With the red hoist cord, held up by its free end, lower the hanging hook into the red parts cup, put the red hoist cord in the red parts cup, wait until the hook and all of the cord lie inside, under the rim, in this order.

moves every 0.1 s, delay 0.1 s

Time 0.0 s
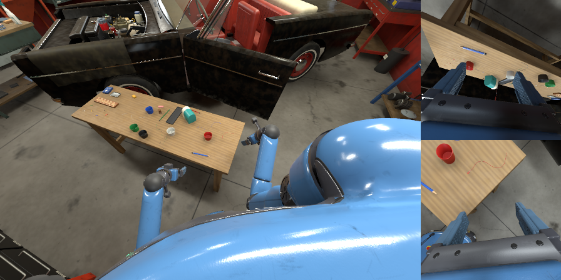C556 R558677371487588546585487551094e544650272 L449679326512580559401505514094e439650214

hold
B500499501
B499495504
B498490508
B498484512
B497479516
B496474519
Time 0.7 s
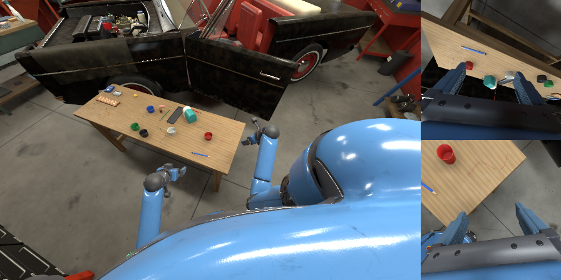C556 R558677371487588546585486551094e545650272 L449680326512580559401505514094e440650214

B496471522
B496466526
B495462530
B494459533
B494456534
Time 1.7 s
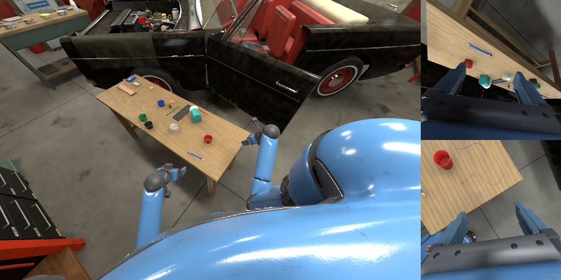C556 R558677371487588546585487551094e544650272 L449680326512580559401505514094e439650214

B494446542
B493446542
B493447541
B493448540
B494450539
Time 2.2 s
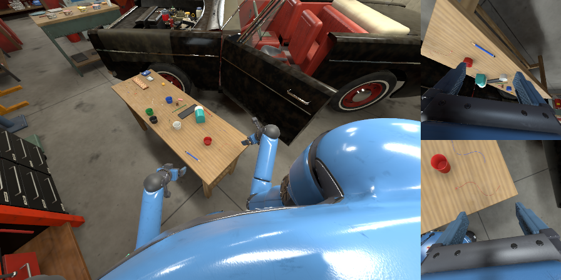C556 R558677371487588546585487551094e544650272 L449680326512580559401505514094e439650214

B494452538
B494454535
B494457533
B495461531
B495465528
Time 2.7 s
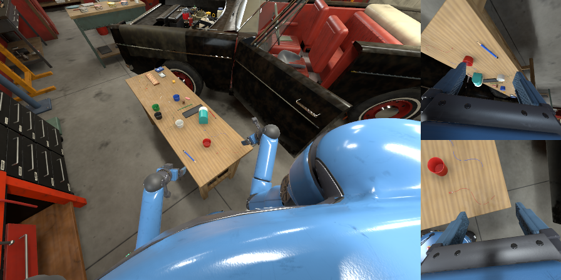C556 R558677371487588546585487551094e544650272 L449680326512580559401505514094e439650214

B496468524
B496473521
B497478518
B497482514
B498487510
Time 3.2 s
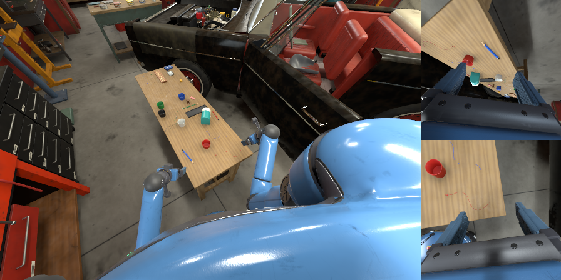C556 R557677371486588546585487551094e543650271 L449680326512580559401505514094e438650214

B499492506
hold
hold
R499500500500500500460
R499501500500498499460
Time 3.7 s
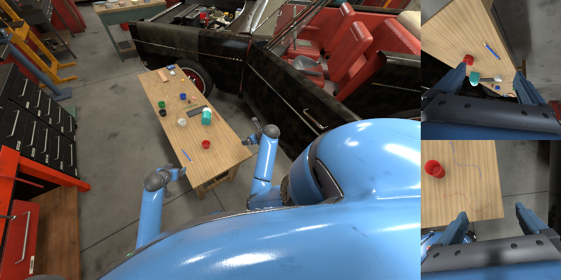C556 R558677371487588546585487551094e544650272 L449680326512580559401505514094e439650214

R500503500500495497460
R500506500500491495500
R498509500500487494500
R497510499500485493460
R497511499501484492460
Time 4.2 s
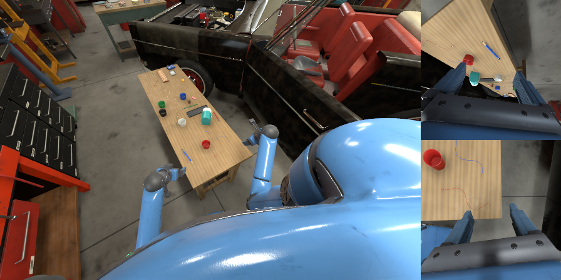C556 R557680371487589544576481562065e544650272 L449680326512580559401505514094e439650214

R498511499501483492472
R498511499500483491500
R498511499500484491500
R498512499500484492500
R498512499500483492500
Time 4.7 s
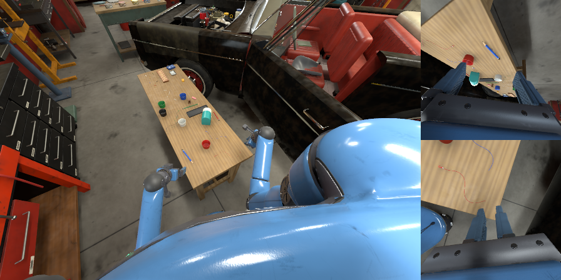C556 R556686371488591540550471582022e544650272 L449680326512580559401505514094e439650214

R498511499501483492500
R498511499501484492500
R498511498500484492500
R498511498500483491500
R498511499500483491500
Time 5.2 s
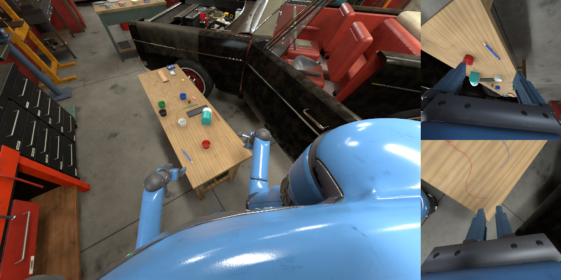C556 R555693370490593537516465592022e543650272 L449680326512580559401505514094e439650214

R498512499500484492500
R498511500501484492500
R498511499501483492500
R498511499500483492500
R498512499500484492500
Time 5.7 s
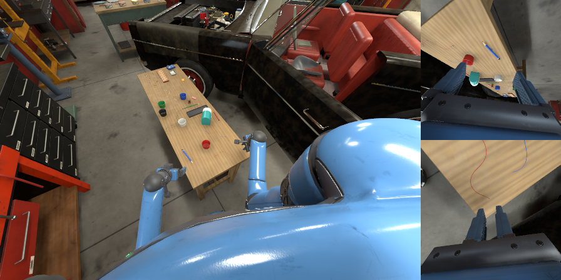C556 R554699370494594535480465591022e543650271 L449680326512580559401505514094e439650214

R499511500501484492500
R499511500500484491500
R498511500500484491500
R499511501501483492500
R499512501501483492500
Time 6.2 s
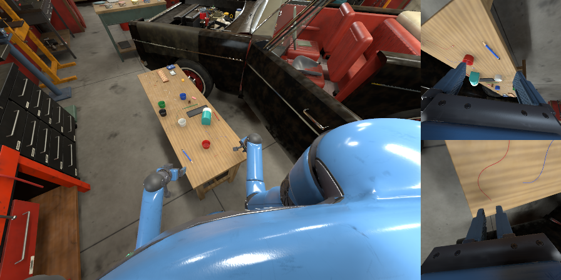C556 R553706370498594533447471580022e542650271 L449680326512580559401505514094e439650214

R499512501500484492500
R499511501500484492500
R500510502500484492500
R500509502500486493500
R500506502501490495500
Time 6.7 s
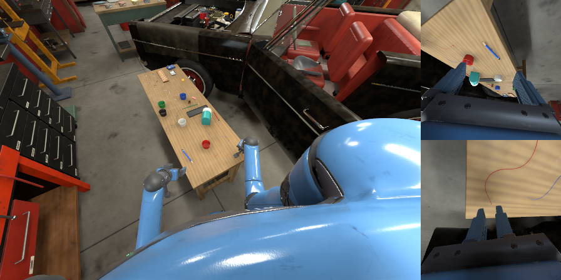C556 R552712371502594533421481559022e542650272 L449680326512580559401505514094e439650214

R500504501501494497500
R500502500500497498500
hold
hold
R500500500
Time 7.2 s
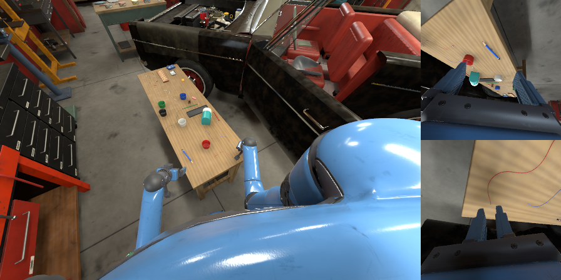C556 R552714371504594534414486549022e542650272 L449680326512580559401505514094e439650214

hold
R500503502498500501500
R501506505494500501500
R501511508490500501500
R501517510486500501500
R501520509484500501500
